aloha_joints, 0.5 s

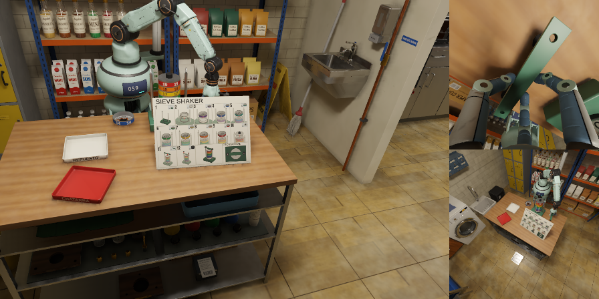R joints -28 49 87 -4 40 124, 491 264 54, -1 -1 -100, -5 -100 1, 35, tips 0 -25 149, 22 14 148, -22 14 147. Torso joints 309. Base. Camera 1791 -581 879, -66 49 -57, 55 83 8
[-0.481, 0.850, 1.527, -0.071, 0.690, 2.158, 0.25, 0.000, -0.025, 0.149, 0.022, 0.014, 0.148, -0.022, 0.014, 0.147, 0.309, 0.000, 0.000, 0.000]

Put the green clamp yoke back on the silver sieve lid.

[-0.445, 0.616, 1.663, -0.058, 0.789, 1.861, 0.15, 0.000, -0.011, 0.144, 0.018, 0.005, 0.145, -0.017, 0.004, 0.144, 0.309, 0.000, 0.000, 0.000]
